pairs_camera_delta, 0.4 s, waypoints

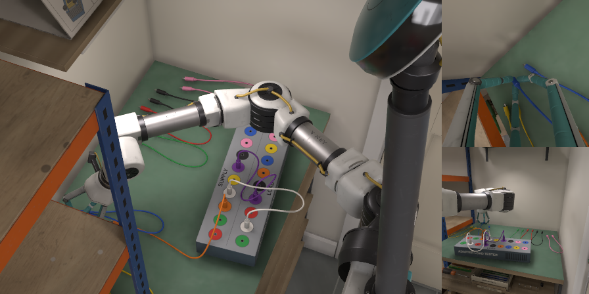R -356 181 1690, -49 52 70, 87 31 38, 9, tips 0 -12 198, 9 5 198, -9 5 198. Base. Camera 1486, -1 -61 -79

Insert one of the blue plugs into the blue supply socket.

position x=+72 y=-59 z=-4 rotation rx=+3.4 ry=-0.1 rz=-4.2 grip=-1 thumb thumb_x=+0 thumb_y=+14 thumb_z=-6 index index_x=-21 index_y=-11 index_z=-11 middle middle_x=+22 middle_y=-11 middle_z=-10 | base forward=+0 left=+0 turn_left=+0.0
